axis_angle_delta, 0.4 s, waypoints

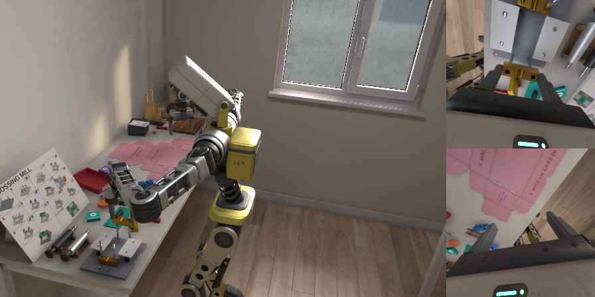R 330 -370 231, -1 0 -100, -71 -70 1, 104. L 338 292 134, 0 -1 -100, 100 1 0, 74. Base. Camera -282 1430 1072, 19 -88 -44, -97 -24 6

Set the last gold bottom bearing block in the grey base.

right position: 0.0 0.0 0.0
left position: 0.0 0.0 -1.0; gripper: 6.2
base: 0.0 0.0 0.0
